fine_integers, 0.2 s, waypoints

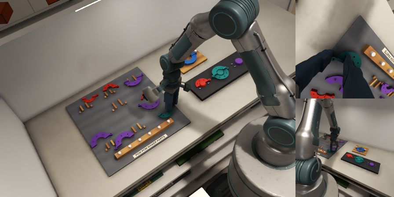R 469 155 32, -7 19 -98, -34 92 20, 33. Base. Camera -142 602 1074, 54 -30 -78, -60 -79 -11
46862,15541,3209,5487,-30380,-3092,3264,0,0,0

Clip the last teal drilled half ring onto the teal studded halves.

46735,14524,5785,5492,-30371,-3097,2880,-9,4,0
